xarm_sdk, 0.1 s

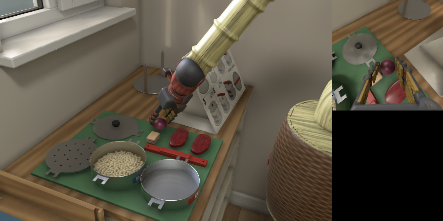R 571 107 70, 49 -27 -83, -49 -87 -1, 48. Base. Camera 119 876 626, 42 -75 -51, -87 -50 2
arm.set_servo_cartesian([570.9, 107.3, 69.6, -179.2, -34.0, -29.9])
arm.set_gripper_position(311)
base.move(0.0, 0.0, 0.0)

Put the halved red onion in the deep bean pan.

arm.set_servo_cartesian([573.4, 140.9, 100.2, -179.5, -33.8, -29.8])
arm.set_gripper_position(275)
base.move(-0.1, 0.0, 0.0)
